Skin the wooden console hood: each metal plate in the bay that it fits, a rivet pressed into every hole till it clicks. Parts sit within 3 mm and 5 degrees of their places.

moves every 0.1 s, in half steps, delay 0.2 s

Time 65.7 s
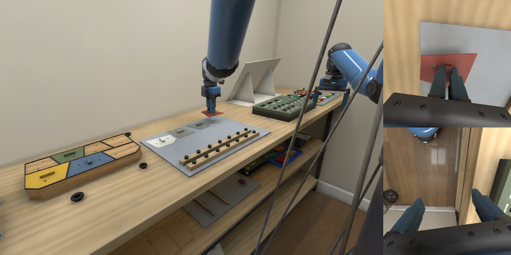C522 R650568454500600500422500562094e635530378 L521572481500600500555500417012e523508401

L389500430
L386500427499496502500
L386500427
L388500428498498499500
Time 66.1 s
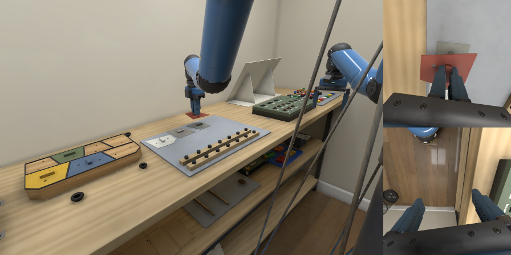C522 R649568454500600500422500562094e635530378 L499570468500600501556500417012e514517389

L388500428498498499500
L388500428499498502500
L388500428499498502500
L388500428499496502500
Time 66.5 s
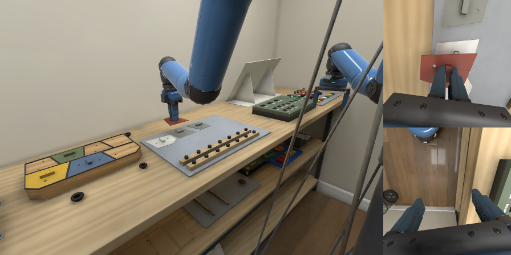C522 R650568454500600500422500562094e635530378 L474570452501600500558500419012e506521380

L387498430
L387498430500498500500
L387498430500498500500
L388500428
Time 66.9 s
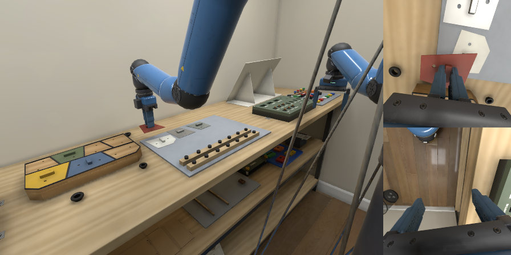C522 R649568454500600500422500562094e635530378 L449570437500600500560500420012e498522374

L388500428499498502500
L393500432499496502500
L403500438
L424504451499498502500
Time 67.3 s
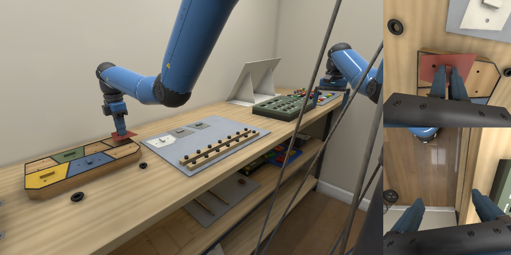C522 R649568454500600500422500562094e635530378 L424570421500600500561500421012e486518370

L448510466
L472508484
L491504495
L498500499
